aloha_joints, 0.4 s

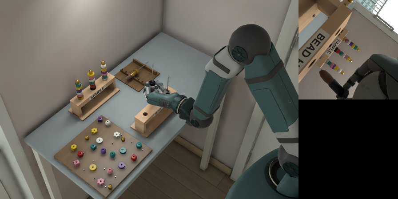R joints -9 34 137 -78 -84, 601 56 148, 88 -46 -11, 47 88 6, 9, tips 16 30 124, 15 63 125, 7 45 63. Torso joints 581. Base. Camera -91 673 1090, 51 -44 -74, -64 -76 2
[-0.162, 0.593, 2.397, -1.370, -1.458, 0.09, 0.016, 0.030, 0.124, 0.015, 0.063, 0.125, 0.007, 0.045, 0.063, 0.581, 0.000, 0.000, 0.000]

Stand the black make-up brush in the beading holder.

[-0.197, 0.706, 2.461, -1.691, -1.639, 0.00, 0.016, 0.041, 0.120, 0.017, 0.051, 0.121, 0.007, 0.045, 0.062, 0.581, 0.000, 0.000, 0.000]
